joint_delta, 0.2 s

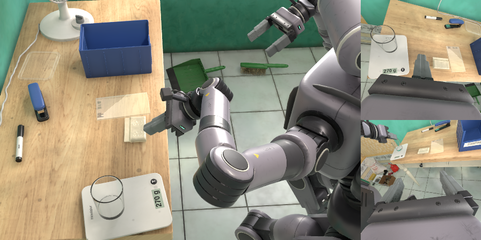R joints 47 31 -23 136 -103 81 18, 363 -54 206, 31 83 -47, 89 -42 -16, 94. L joints -7 118 18 141 64 -80 -72, 393 391 178, 61 46 -64, 64 -76 6, 0. Torso joints 201. Camera -143 881 1001, 45 -50 -74, -75 -66 0

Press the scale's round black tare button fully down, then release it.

R500500500500500500499500 L407554530511533471640500
